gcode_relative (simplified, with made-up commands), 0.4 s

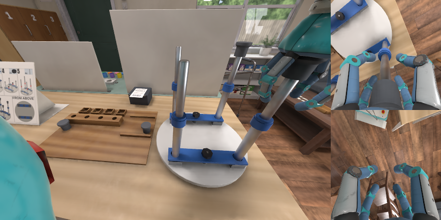R 299 -399 1181, 1 0 -100, 87 -49 1, 46, tips 0 -30 123, 29 0 123, 0 29 123, -29 0 123. L 445 -9 1062, 1 -1 -100, 76 -66 2, 56, tips 0 35 122, 35 0 123, 0 -34 123, -35 0 123. Base. Head 38 36. Camera 142 54 1169, 64 50 -59, 62 -79 0

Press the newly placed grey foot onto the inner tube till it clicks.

T1 G91 G1 X0.8 Y0.0 Z-0.2 A0.0 B0.0 C0.0 S46.9
T2 G91 G1 X0.2 Y0.8 Z54.1 A0.0 B0.0 C0.0 S55.8
